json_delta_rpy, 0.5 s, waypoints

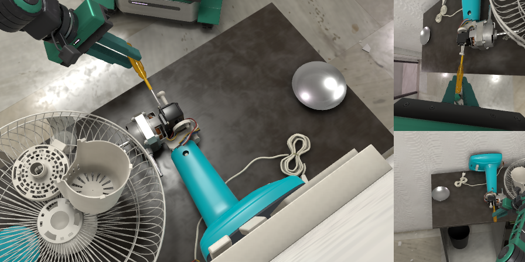R 972 151 89, -21 53 -82, 48 -68 -56, 17. Camera 1404 372 901, -34 -6 -94, -17 98 0

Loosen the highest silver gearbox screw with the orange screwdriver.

{"arm": {"position": {"x": 1.8, "y": -4.6, "z": -6.1}, "rotation": {"roll": 33.3, "pitch": 27.0, "yaw": 2.6}, "grip": 0.00}}
